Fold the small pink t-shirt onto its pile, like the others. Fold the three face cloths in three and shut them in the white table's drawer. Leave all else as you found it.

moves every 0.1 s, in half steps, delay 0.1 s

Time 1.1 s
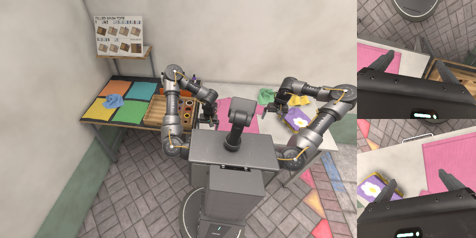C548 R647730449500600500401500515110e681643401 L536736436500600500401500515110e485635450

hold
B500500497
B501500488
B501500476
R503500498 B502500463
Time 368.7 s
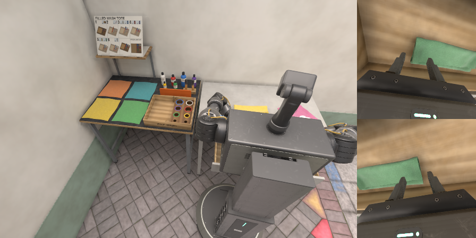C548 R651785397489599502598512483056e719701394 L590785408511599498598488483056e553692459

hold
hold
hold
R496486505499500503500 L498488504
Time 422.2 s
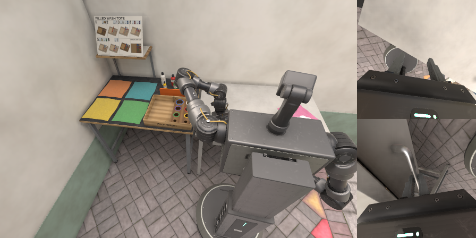C548 R639792426483575564486562423012e688742324 L563743453514599503596485523058e500651467

R498500501
R498498497500500500513
R498494489
R501488486
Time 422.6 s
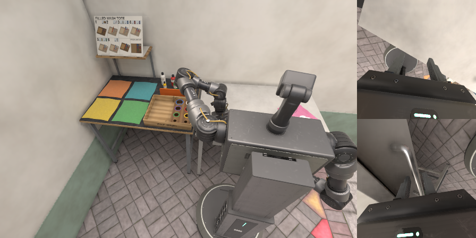C548 R638792425483575564486563423031e687742324 L563743453514599503596485523058e500651467

R505480481
R506474478 L501500502
R505470474
R507468473502500499503 L500500500
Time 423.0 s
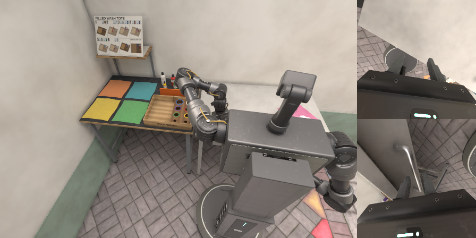C548 R639787421483575564486563423031e690740320 L563743453514599503596485523058e500651467

R507468473
R511470475500500500506
R515472475498500501500
R521474476497500502507
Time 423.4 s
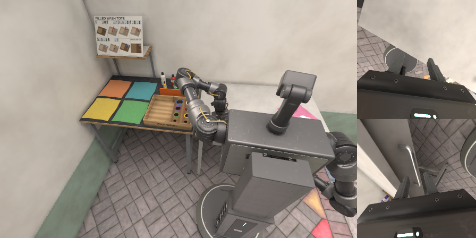C548 R641780415483575564486563423037e693736315 L563743453514599503596485523058e500651467

R530476473495498503500
R537476473496496505507
R544476472494496506500
R544478472492496507506
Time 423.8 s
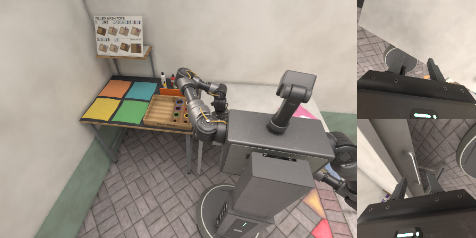C548 R649775409480576561486560421051e710726317 L563743453514599503596485523058e500651467

R541480475491498505500
R538482477491498505500
R527488484
R519492489498498504500
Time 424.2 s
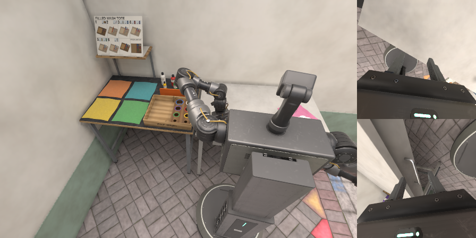C548 R656771405477579557485555418057e724712321 L563743453514599503596485523058e500651467

hold
R503498498498498501503
hold
hold
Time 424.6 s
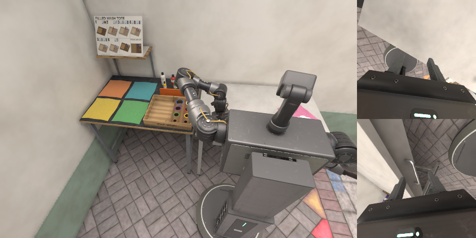C548 R658771404475579556485554417060e727709322 L563743453514599503596485523058e500651467

R500500500
hold
hold
hold
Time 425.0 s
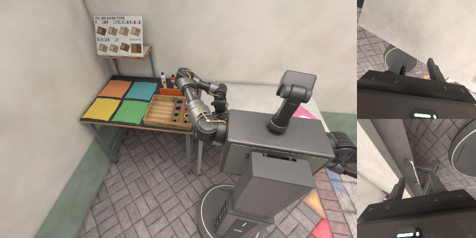C548 R658771404475579556485554417060e727709322 L563743453514599503596485523058e500651467

hold
hold
hold
hold
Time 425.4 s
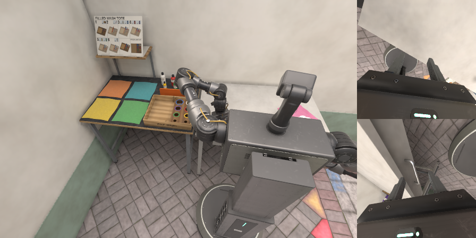C548 R658771404475579556485554417060e727709322 L563743453514599503596485523058e500651467

done
